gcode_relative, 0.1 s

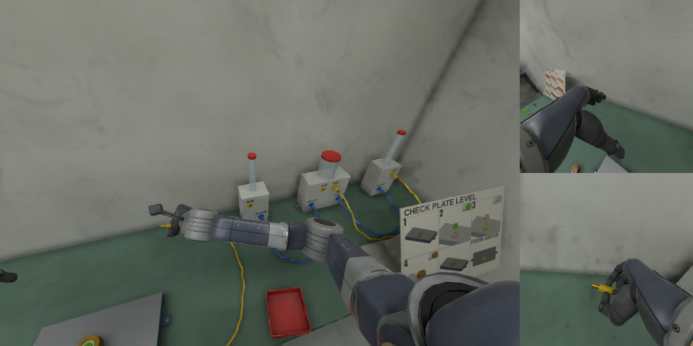R 559 143 152, 13 62 -77, 98 -19 1, 2, tips 17 34 106, 18 57 108, 7 45 63, -10 41 57, -22 42 51. L 441 421 313, 47 -13 -87, -62 -75 -23, 96, tips 15 12 123, 21 -106 124, 4 -106 125, -13 -107 122, -28 -104 102. Base. Camera 116 -24 664, 76 -24 -61, -30 -95 0

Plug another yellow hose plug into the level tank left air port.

T1 G91 G1 X-1.9 Y-14.2 Z16.7 A1.6 B-0.2 C-1.9 S0.0
